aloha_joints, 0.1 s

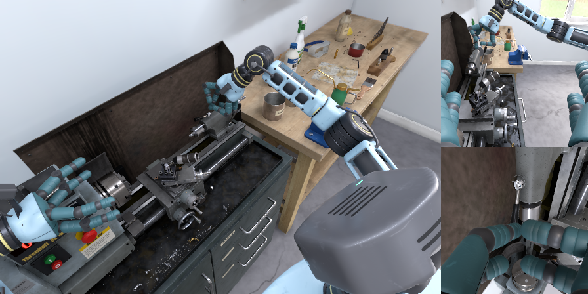R joints 92 17 -60 53 -93 79 9, 670 -50 313, 36 52 -78, -79 -28 -55, 0, tips 1 1 132, 19 13 106, -19 13 106, -19 -13 105. L joints 30 51 28 103 129 -93 63, 400 308 440, 28 -95 -10, -96 -29 6, 112, tips 19 66 131, 19 -66 131, -19 -66 131, -19 66 131. Torso joints 736. Camera 35 206 857, 62 -28 -73, -43 -90 -3
[0.521, 0.895, 0.495, 1.797, 2.256, -1.628, 1.098, 1.00, 0.019, 0.066, 0.131, 0.019, -0.066, 0.131, -0.019, -0.066, 0.131, -0.019, 0.066, 0.131, 1.613, 0.299, -1.055, 0.927, -1.625, 1.374, 0.150, 0.00, 0.001, 0.001, 0.132, 0.019, 0.013, 0.106, -0.019, 0.013, 0.106, -0.019, -0.013, 0.105, 0.736]

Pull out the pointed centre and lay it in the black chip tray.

[0.522, 0.895, 0.494, 1.798, 2.256, -1.627, 1.099, 1.00, 0.019, 0.066, 0.131, 0.019, -0.066, 0.131, -0.019, -0.066, 0.131, -0.019, 0.066, 0.131, 1.693, 0.124, -1.139, 0.770, -1.664, 1.477, 0.208, 0.00, 0.001, 0.001, 0.132, 0.019, 0.013, 0.106, -0.019, 0.013, 0.105, -0.019, -0.013, 0.105, 0.736]
